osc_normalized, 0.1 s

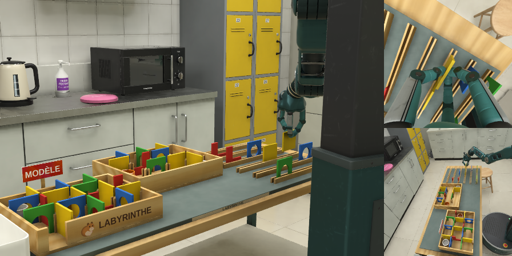R 604 -343 108, 16 -14 -98, -96 -27 -12, 1, tips 0 -14 153, 6 3 152, -6 3 152. Base. Camera -803 723 486, 88 -42 -20, -43 -90 0

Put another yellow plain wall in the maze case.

[0.002, 0.061, 0.113, -0.002, -0.002, 0.042, 0.91, 0.000, 0.000, 0.000, 0.000, 0.000, 0.000, 0.000, 0.000, 0.000, 0.000, 0.000, 0.000]
